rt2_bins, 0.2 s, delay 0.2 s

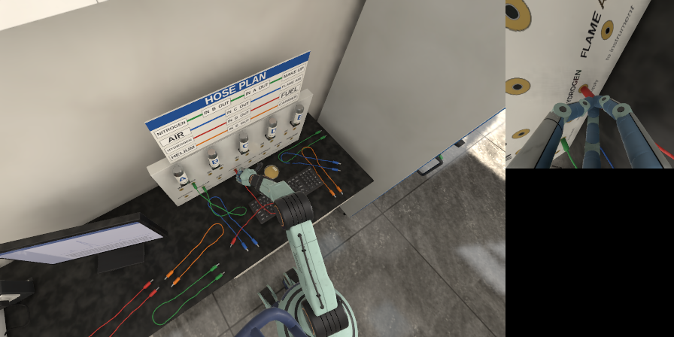R 676 -82 82, 74 13 -65, -67 16 -73, 0, tips 0 0 146, 5 9 149, -6 10 150. Base. Camera 168 169 1216, 39 -26 -89, -54 -84 1

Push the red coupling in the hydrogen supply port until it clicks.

0 117 128 134 128 128 128 221 128 109 132 148 138 135 107 139 135 128 128 128
